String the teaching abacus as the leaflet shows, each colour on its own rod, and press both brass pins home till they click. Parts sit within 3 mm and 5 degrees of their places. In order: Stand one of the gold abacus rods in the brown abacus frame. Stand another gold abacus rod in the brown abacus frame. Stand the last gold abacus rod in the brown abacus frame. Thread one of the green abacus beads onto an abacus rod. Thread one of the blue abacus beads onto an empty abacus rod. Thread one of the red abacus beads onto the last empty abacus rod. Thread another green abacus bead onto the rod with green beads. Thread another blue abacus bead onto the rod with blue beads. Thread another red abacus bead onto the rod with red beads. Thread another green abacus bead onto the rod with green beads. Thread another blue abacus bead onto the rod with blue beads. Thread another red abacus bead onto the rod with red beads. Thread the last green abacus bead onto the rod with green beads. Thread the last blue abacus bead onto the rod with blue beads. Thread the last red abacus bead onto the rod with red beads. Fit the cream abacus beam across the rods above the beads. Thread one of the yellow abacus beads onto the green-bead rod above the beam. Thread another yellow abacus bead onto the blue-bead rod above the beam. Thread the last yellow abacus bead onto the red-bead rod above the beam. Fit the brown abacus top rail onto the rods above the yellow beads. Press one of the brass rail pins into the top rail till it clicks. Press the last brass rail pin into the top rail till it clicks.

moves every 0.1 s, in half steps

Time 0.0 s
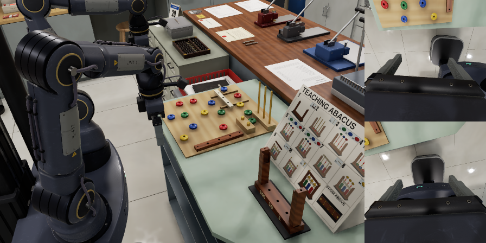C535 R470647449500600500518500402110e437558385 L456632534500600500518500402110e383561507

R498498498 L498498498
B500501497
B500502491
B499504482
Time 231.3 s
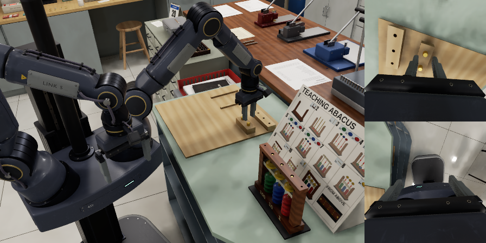C535 R453647410500600500422500437110e381558409 L554701536500600500416500446031e511584505

hold
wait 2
L496516499
L496534499
L498536502
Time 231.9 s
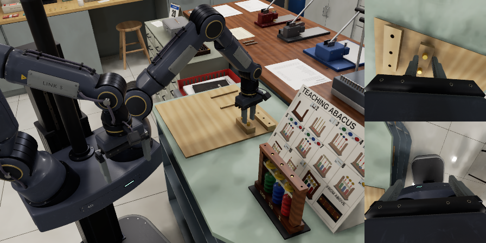C535 R453647410500600500422500437110e381558409 L554706536500600500416500446031e513586506

L498530500500500500468
L498518500
L498508500
hold
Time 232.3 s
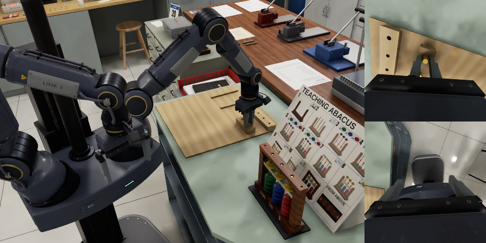C535 R453647410500600500422500437110e381558409 L554709536500600500416500446014e515589506

hold
hold
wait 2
L498478500
L498456500
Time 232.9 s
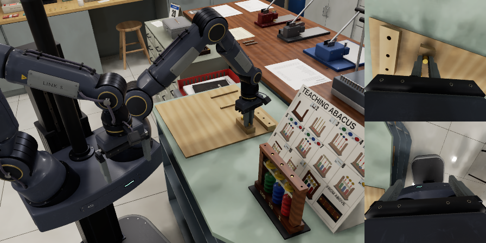C535 R453647410500600500422500437110e381558409 L554708536500600500416500446013e514589506

L498438498
L501430492
L507424471500504500500
L514420450500508500500
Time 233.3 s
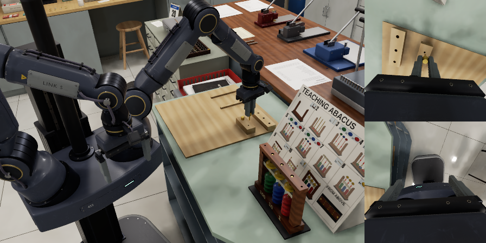C535 R453647410500600500422500437110e381558409 L555693533500600500415500447013e507580503

L517422432500508500500
L517426422500508500500
L514432415500508500500
L510438413498508500500
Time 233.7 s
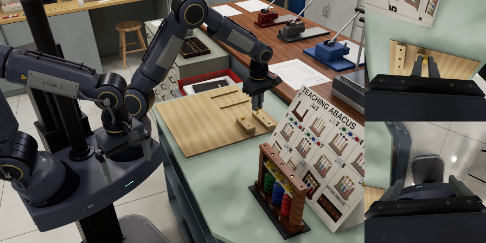C535 R453647410500600500422500437110e381558409 L559677516500600501412500452013e499572498

L507444410498510500500
L503448405500510500500
L500452401500510500500
L494456400500508500500
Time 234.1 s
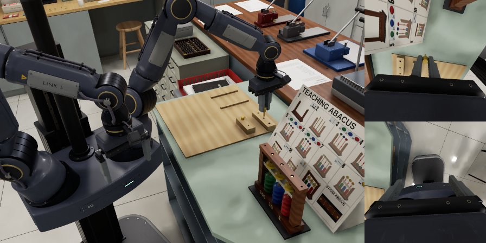C535 R453647410500600500422500437110e381558409 L560666496500600501409500459013e493568495

L490462401498508500500
L486468396498510500500
L480476397500508500500
L474482398500508500500
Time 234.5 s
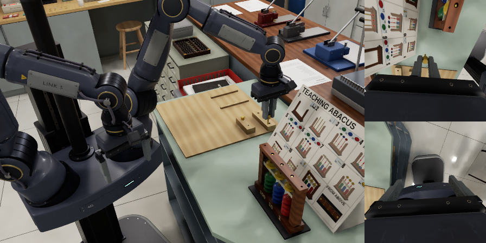C535 R453647410500600500422500437110e381558409 L558659473501600500407501464013e490566491

L469494406500508502500
L469504414500506500500
L478516446498504500500
L486520473
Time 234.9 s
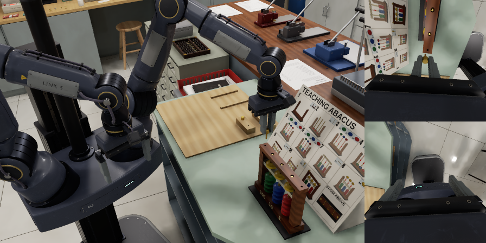C535 R453647410500600500422500437110e381558409 L553660456500600500405500469013e490566487

L491514490
hold
hold
hold
L498504502
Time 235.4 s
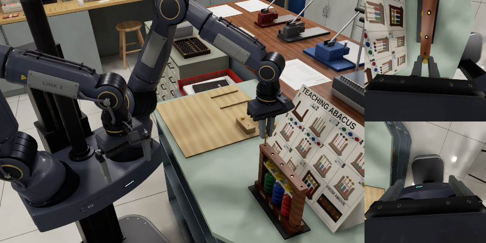C535 R453647410500600500422500437110e381558409 L552662455500600500405500469013e491566486

L500510502
L498514502
L498514502e504502487
L498514500e504502487
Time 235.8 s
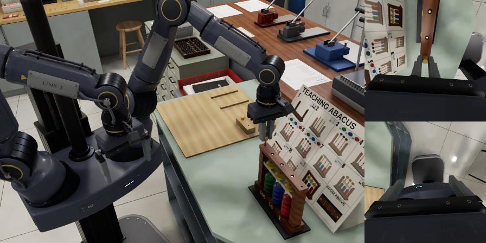C535 R453647410500600500422500437110e381558409 L552665455500600500405500469013e492567485

L496514499
L498514502
L498518502
L498520502
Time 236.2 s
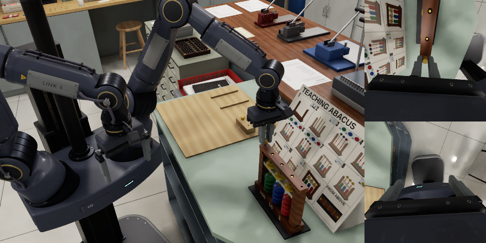C535 R453647410500600500422500437110e381558409 L552669455500600499405500469013e493567483

L498518502
L498524502
L498524502
L498518502
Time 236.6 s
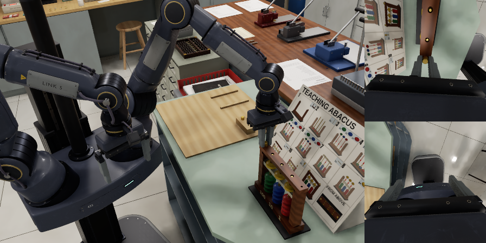C535 R453647410500600500422500437110e381558409 L552671455500600499405500469014e494568483

hold
hold
L498506502
L498500502502500500512
L498498502
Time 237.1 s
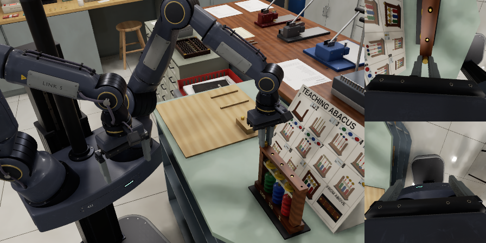C535 R453648410500600500422500437110e381558409 L552671455500600500405500469013e494568483

hold
hold
L496494501
L496476501
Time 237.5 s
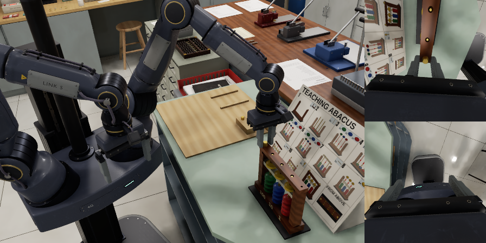C535 R453647410500600500422500437110e381558409 L552671455500600500405500469025e493568483

L498458502
L498456512
L497468528500496500505
L497496556500494500500
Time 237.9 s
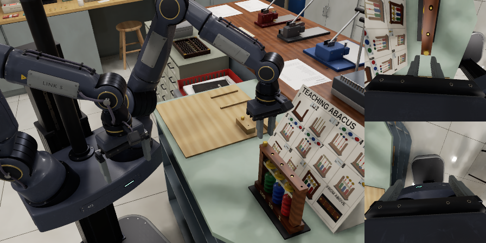C535 R453647410500600500422500437110e381558409 L552663458500600500405500468025e490566487

L497520581500492500500
L495534594500488500500
L496540601500488500500
L496544601500488500500
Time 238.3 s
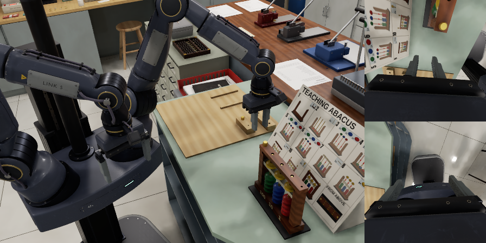C535 R453647410500600500422500437110e381558409 L552669477500600500408500461030e489566492

L495544605500486500500
L496542601500486498500
L496542601500486498500
L495542603500486500500
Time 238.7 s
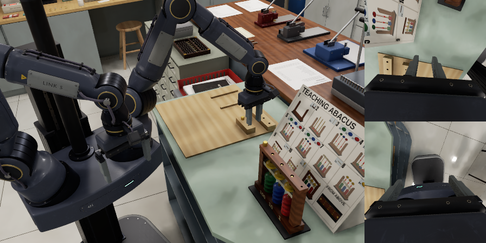C535 R453647410500600500422500437110e381558409 L551680500500600500413500451030e493568495

L496538601500488500500
L496536601502488500500
L495536605502486498500
L495536605500488498500
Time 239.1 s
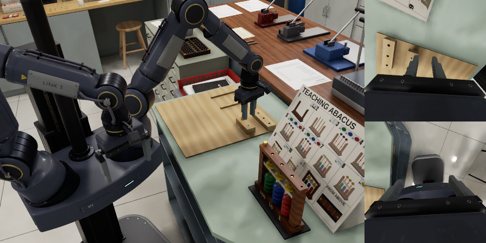C535 R453647410500600500422500437110e381558409 L551687519500600500417500444030e501574500

L495536605500488498500
L496534599500488500500
L496534588500490500500
L496532562
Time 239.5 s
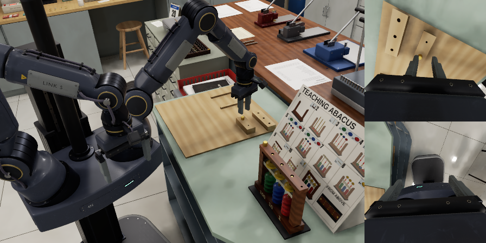C535 R453647410500600500422500437110e381558409 L550697544500600499423499436030e508582508

L497526532502498498500
L498512510502498498500
L498502502
hold
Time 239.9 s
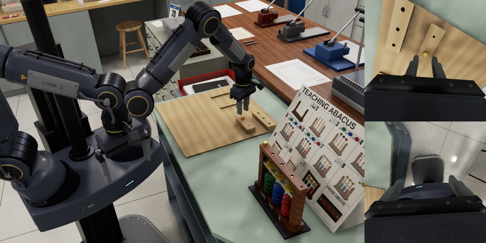C535 R453647410500600500422500437110e381558409 L550701548500600500424500435030e510585511

hold
L498516500
L498534500
L498538500
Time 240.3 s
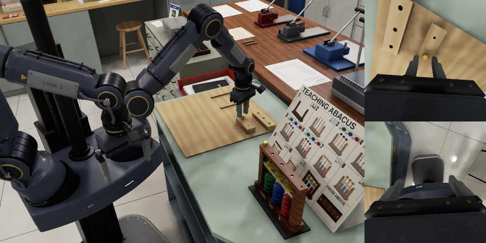C535 R453647410500600500422500437110e381558409 L550706548500600500424500435030e512588511

L498530500500500500469
L498518500
L498506500
hold
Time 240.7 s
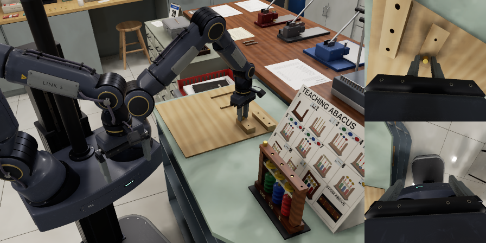C535 R453647410500600500422500437110e381558409 L550709548500600500424500435018e514590512

L496500499
hold
hold
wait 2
L498478502
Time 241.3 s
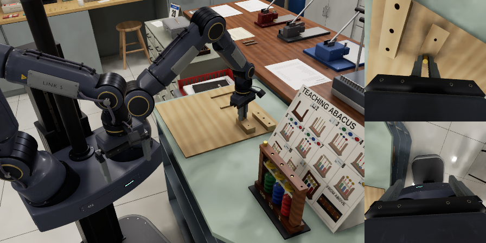C535 R453647410500600500422500437110e381558409 L550709548500600500424500435013e514590512

L498454500e486476486
L499440496
L500434486500502500500
L504430460500504500500
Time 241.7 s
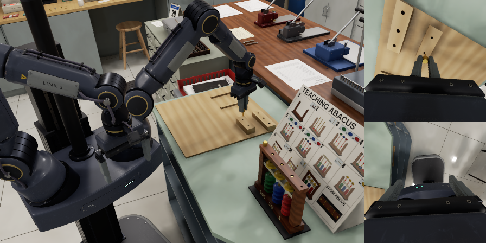C535 R453647410500600500422500437110e381558409 L550696546500600501423501436013e509583509

L507430432500506500500
L508436414500508500500
L507442408498508500500
L510448402498508500500
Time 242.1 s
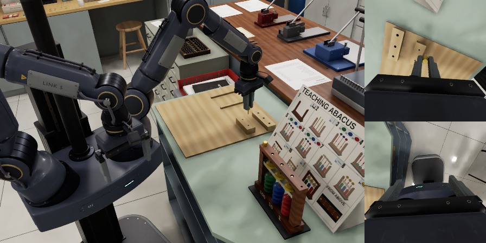C535 R453647410500600500422500437110e381558409 L552682526501600500420501440013e500573501

L510450398500508500500
L509456398500508502500
L509460398500508502500
L510462398500508500500
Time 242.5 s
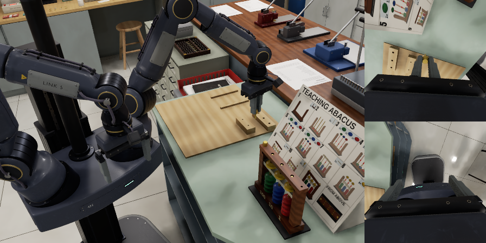C535 R453647410500600500422500437110e381558409 L555673504500600501416500445013e493568497

L511462392498510500500
L509466392498510500500
L511468392500510500500
L511470392500510500500
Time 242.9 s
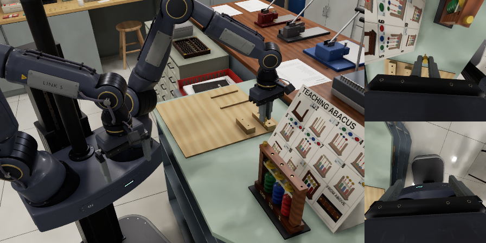C535 R453647410500600500422500437110e381558409 L558666480500600501412500452013e492567492

L509472392498510500500
L509474392498510500500
L510476390500508500500
L509480392500508500500
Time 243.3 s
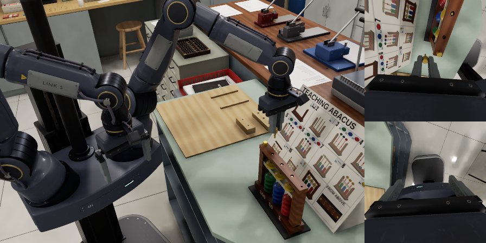C535 R453647410500600500422500437110e381558409 L561661456500600500409500458013e495569484

L510482390498510500500
L512486390498510500500
L512488390500508498500
L510492388500508498500
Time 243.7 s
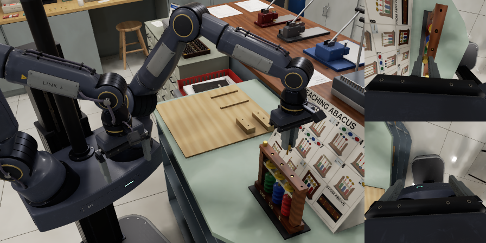C535 R453647410500600500422500437110e381557409 L564658432500600501407500464013e500574472

L510496390500508500500
L509502396498506500500
L509508408498506500500
L504514438
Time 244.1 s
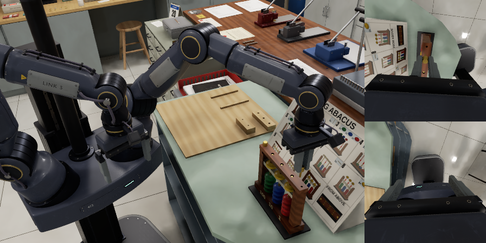C535 R453647410500600500422500437110e381557409 L567660411499600500405500469013e505583458

L501518470
L500512490
hold
hold
hold
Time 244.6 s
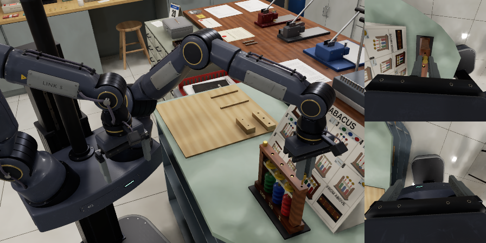C535 R453647410500600500422500437110e381557409 L567662408500600500405500469013e506586455

L498504502
L498512502
L498514502
L498514500e498506489
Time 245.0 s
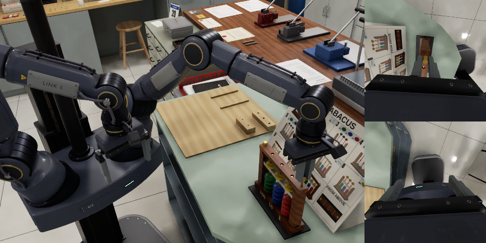C535 R453647410500600500422500437110e381557409 L567664409500600500405500469013e506587455

L498514500
L498514500
L498514502
L498520502
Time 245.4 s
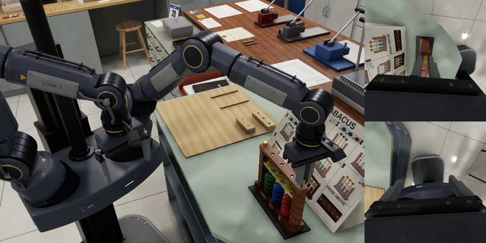C535 R453647410500600500422500437110e381558409 L567667408500600500405500469013e506587453

L498522502
L498520502
L498528502
L498532502
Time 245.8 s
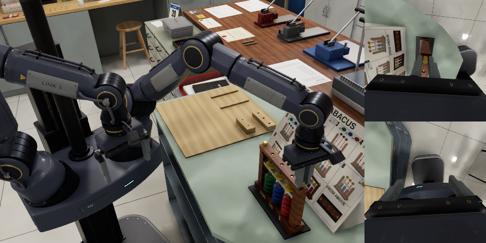C535 R452647410500600500422500437110e381558409 L567669408500600499405500469014e507588453

L498530502502502500500
hold
hold
hold
L497504504
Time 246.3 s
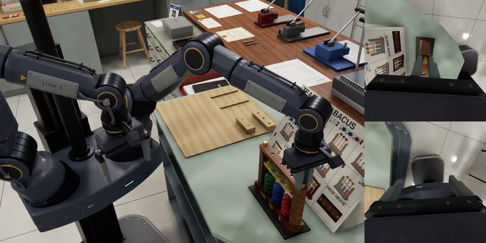C535 R453648410500600500422500437110e381558409 L567671408501600500405500469013e507589453

L497500504500500500512
L497498504
hold
hold
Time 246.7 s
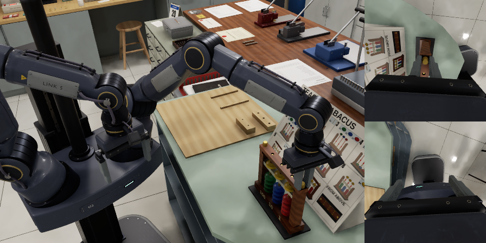C535 R453647410500600500422500437110e381558409 L567671409500600500405500469024e507588453

hold
hold
L498494500
L498478500
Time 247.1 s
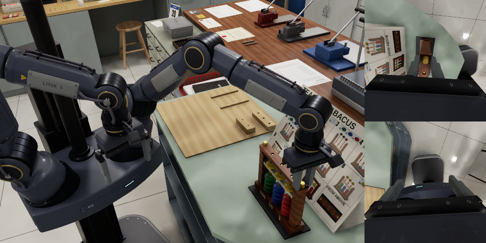C535 R453647410500600500422500437110e381558409 L567670409500600500405500469025e507588453

L496458501500500500515
L487438504
L474426508
L450432518
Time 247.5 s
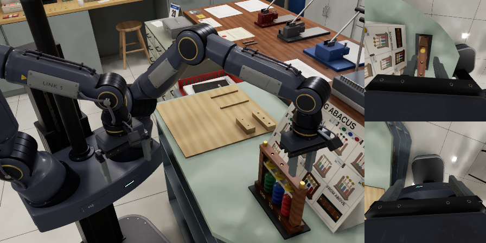C535 R453647410500600500422500437110e381558409 L564657410501600500405500469040e503583456

L428448529
L413460534
L409468534
L409472536
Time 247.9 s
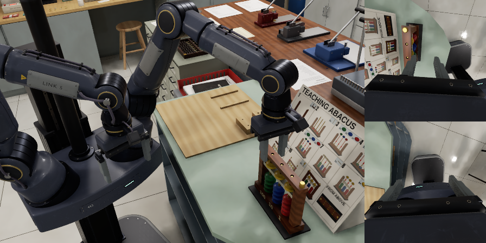C535 R453647410500600500422500437110e381558409 L545649417501600500405501469040e492570467

L409472536
L411472536
L418474533
L437480524
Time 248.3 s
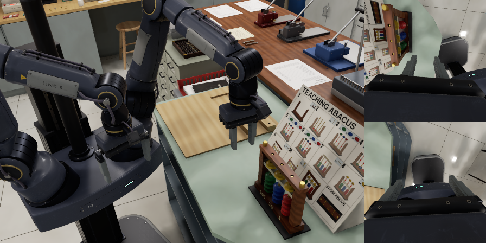C535 R453647410500600500422500437110e381558409 L529644424501600500405501469040e481562482

L457486515
L478492509
L491496503
hold
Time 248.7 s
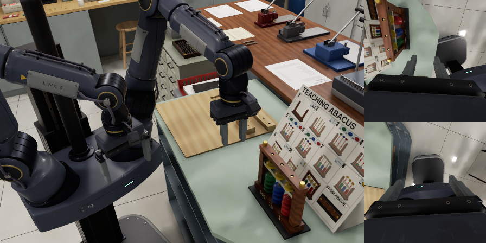C535 R453647410500600500422500437110e381558409 L523643426501600500405500469040e479561486

hold
hold
hold
hold
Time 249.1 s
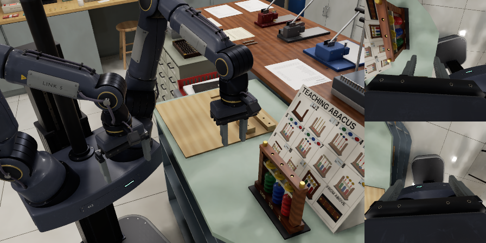C535 R453647410500600500422500437110e381558409 L523643426500600500405500469040e479561486

hold
hold
hold
hold
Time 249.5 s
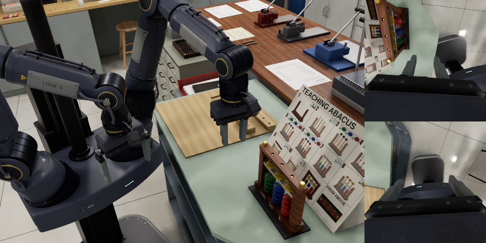C535 R453647410500600500422500437110e381558409 L523643426500600500405500469040e479561486

done
